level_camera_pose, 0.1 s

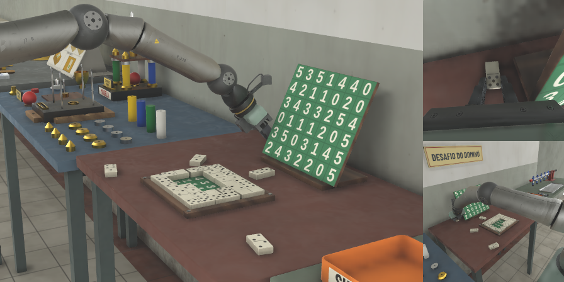R 166 452 1549, 63 76 15, 31 -7 -95, 27. Base. Camera 475, 0 28 96, 100 0 0
R541613637563576515531493405027 B500500500

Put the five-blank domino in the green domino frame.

R541612637563576515532493405000
